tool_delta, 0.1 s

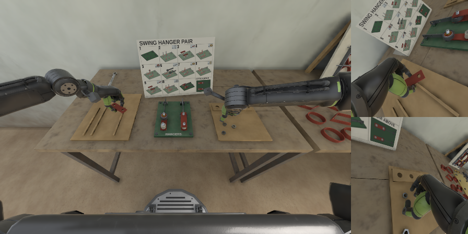R 240 442 373, 0 100 -1, 58 1 82, 15, tips 17 25 106, 17 68 107, 7 43 75, -10 40 66, -22 39 59. L -271 397 397, 1 100 4, -53 4 -85, 14, tips 15 -25 124, 16 -63 125, 7 -45 63, -10 -43 56, -22 -42 51. Base. Head 0 50. Camera 462, 0 77 64, 100 0 0

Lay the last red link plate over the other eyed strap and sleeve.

R500500500500500500499t500501500i500499500m500500500r500500499l500500500 L547485493500501525486t502485496i502513496m500500500r500500500l500500500 B500500500
